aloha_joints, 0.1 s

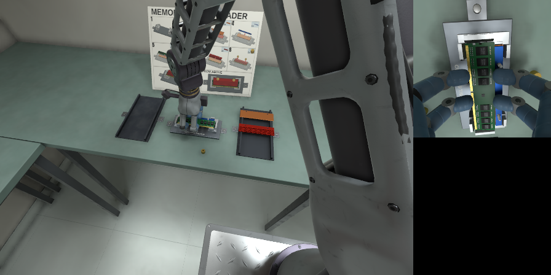R joints -38 38 110 -4 29 43, 699 327 25, 6 0 -100, 100 -3 6, 25, tips 18 -21 131, 18 20 130, -18 21 130, -18 -19 131. Torso joints 435. Camera 272 203 546, 58 10 -81, 17 -98 0
[-0.667, 0.667, 1.915, -0.068, 0.514, 0.754, 0.20, 0.018, -0.021, 0.131, 0.018, 0.020, 0.130, -0.018, 0.021, 0.130, -0.018, -0.019, 0.131, 0.435]

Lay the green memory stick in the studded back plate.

[-0.667, 0.668, 1.915, -0.069, 0.513, 0.754, 0.17, 0.018, -0.021, 0.130, 0.018, 0.019, 0.130, -0.018, 0.019, 0.130, -0.018, -0.017, 0.130, 0.435]
